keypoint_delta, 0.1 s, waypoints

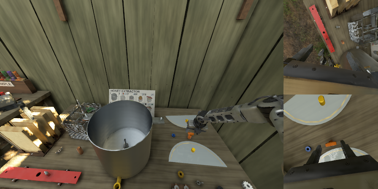R 371 602 442, 6 97 25, 97 0 -25, 62. L -542 317 262, 0 100 0, 64 0 77, 110. Base. Head -20 32. Camera 686, 0 53 85, 100 0 0

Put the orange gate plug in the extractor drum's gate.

R500515500500500500500500500 L500500500 B500500500
